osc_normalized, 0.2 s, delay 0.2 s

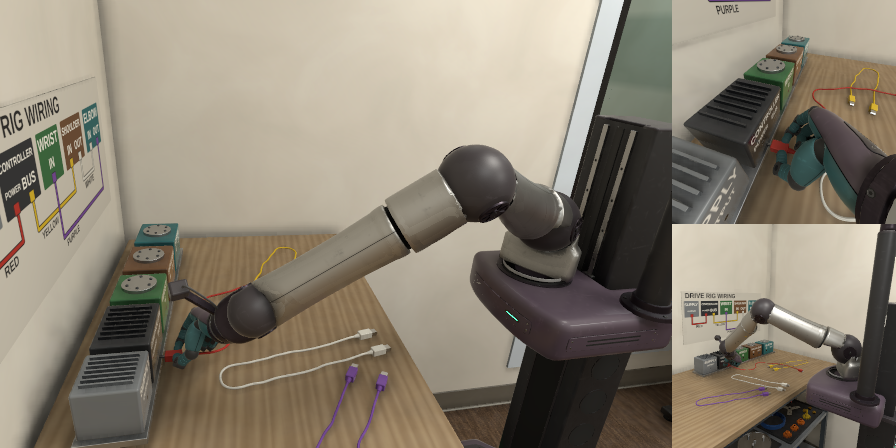R 739 -5 856, 55 -3 -83, -1 -100 3, 3, tips 18 32 108, 18 57 111, 6 43 65, -9 41 58, -20 38 54. Base. Camera 651 678 1380, -24 -90 -37, -97 23 7

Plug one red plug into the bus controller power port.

[0.026, 0.004, 0.000, 0.024, -0.006, -0.042, 1.00, 0.000, 0.000, 0.000, 0.000, 0.000, 0.000, 0.000, 0.000, 0.000, 0.000, 0.000, 0.000, 0.000, 0.000, 0.000, 0.000, 0.000, 0.000]
